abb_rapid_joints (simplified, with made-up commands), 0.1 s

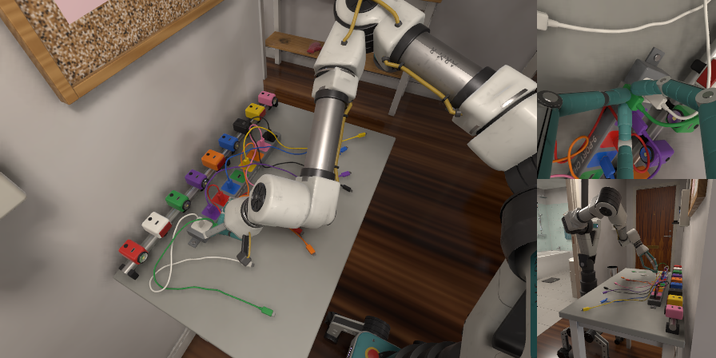R joints 112 28 -127 134 44 -73 119, 570 -33 48, 57 -1 -82, 82 -1 57, 6, tips 0 -2 197, 12 5 199, -13 5 199. Torso joints 276. Base. Camera 277 201 681, 32 -53 -79, -88 -47 -4
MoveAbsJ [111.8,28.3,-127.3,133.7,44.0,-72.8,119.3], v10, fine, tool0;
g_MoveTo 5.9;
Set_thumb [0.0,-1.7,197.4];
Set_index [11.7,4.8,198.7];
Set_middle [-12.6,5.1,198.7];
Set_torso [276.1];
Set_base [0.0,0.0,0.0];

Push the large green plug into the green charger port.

MoveAbsJ [104.3,28.4,-127.6,133.5,30.4,-80.2,122.3], v300, fine, tool0;
g_MoveTo 0.0;
Set_thumb [0.0,0.5,196.5];
Set_index [-8.2,0.8,190.9];
Set_middle [7.3,1.1,191.6];
Set_base [0.0,0.1,0.0];
